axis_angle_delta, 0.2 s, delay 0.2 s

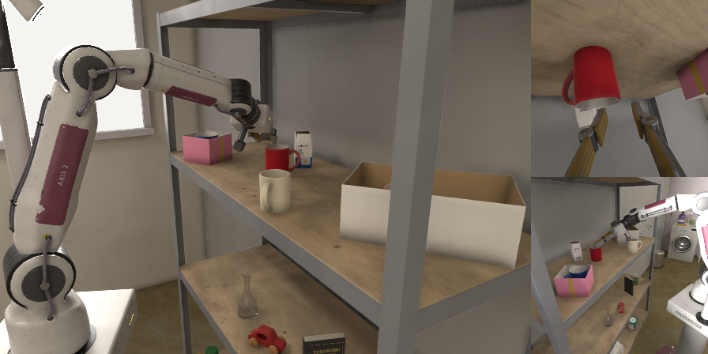R 513 449 1216, 32 79 -52, -93 37 0, 40. Camera 398 -757 1460, 9 95 -29, 100 -10 -1

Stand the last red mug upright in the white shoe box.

position: 0.4 1.4 -2.8; rotation: 0.34 0.59 -0.73 0.1
